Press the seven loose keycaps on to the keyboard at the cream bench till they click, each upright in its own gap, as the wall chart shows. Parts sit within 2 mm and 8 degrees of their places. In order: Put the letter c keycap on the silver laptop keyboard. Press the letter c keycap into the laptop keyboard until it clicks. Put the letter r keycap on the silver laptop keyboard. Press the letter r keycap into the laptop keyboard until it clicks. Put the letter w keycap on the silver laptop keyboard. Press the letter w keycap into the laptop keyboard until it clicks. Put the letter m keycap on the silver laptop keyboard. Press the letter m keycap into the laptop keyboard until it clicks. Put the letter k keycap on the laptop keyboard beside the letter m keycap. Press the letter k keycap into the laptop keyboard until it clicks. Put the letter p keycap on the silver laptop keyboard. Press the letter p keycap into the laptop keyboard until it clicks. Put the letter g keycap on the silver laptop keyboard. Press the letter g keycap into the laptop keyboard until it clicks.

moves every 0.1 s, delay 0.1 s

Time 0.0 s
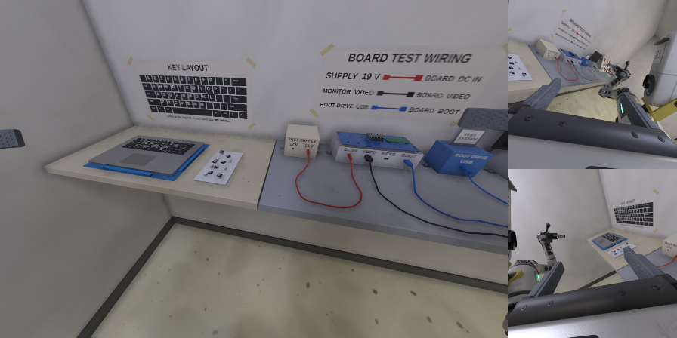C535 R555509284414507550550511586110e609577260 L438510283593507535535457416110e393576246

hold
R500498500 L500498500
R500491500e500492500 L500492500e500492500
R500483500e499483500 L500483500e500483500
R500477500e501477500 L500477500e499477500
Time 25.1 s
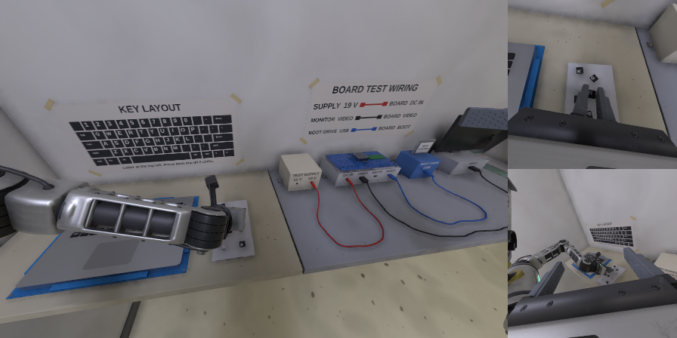C535 R555509283414507550550511586110e609577260 L482594334504568573600500495015e409534286

L449493502500497500500e460489473
L445494502500497500500e458490467
L443496502500496500500e461492464
L442497502500496500500e464494461
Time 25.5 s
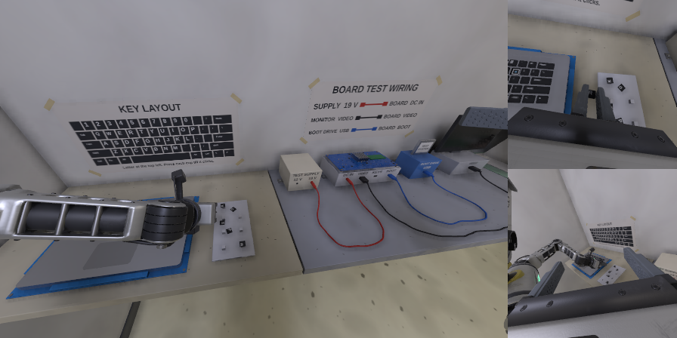C535 R555509283414507550550511586110e609577260 L460591335500568573600500499015e392530273

L442499502500496500500e467495460
L442500502500496500500e473496459
L442500503500496500500e477497460
L442501502500496500500e481497462
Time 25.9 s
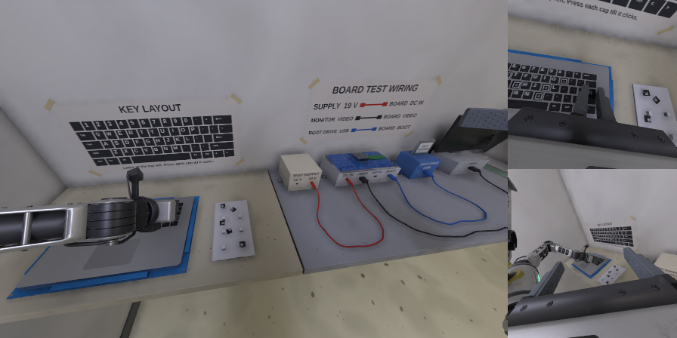C535 R555509283414507550550511586110e609577260 L435590336496568573600500505015e380529255

L442502502500496500500e485498464
L443504502500496500500e488499468
L447505502500496500500e492501474
L453506502500497500500e494501479
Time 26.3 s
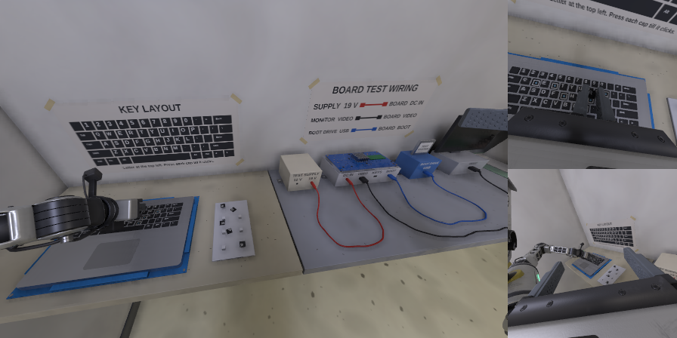C535 R555509283414507550550511586110e609577260 L411592337492568573599500511015e375529242

L465509501500498501500e497502488
L477510500500498501500
L489507500
hold
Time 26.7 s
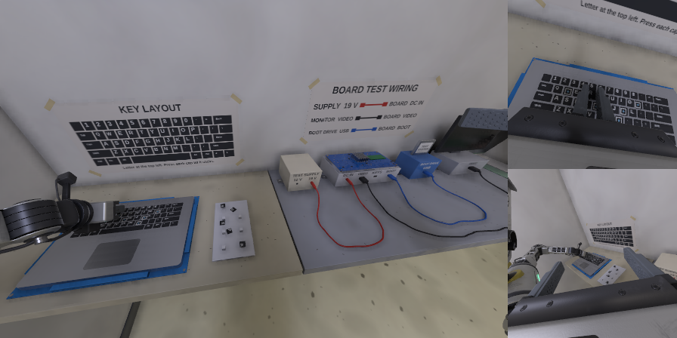C535 R555509283414507550550511586110e609577260 L398595338490568572599500514015e374529238

hold
L500500500
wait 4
L500504500
L500507501
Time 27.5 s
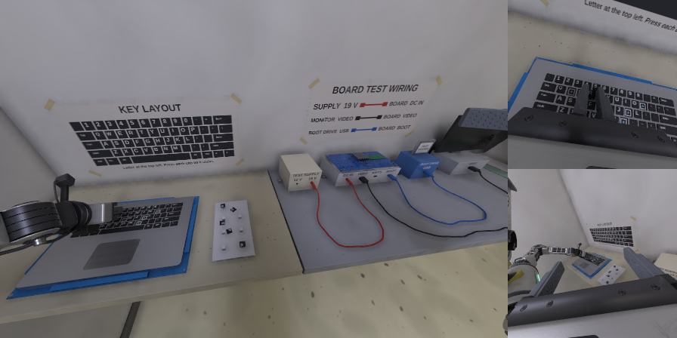C535 R555509283414507550550511586110e609577260 L397596338489568573599500514015e374530239

L500507501
L500504500500500500506
hold
L500500500
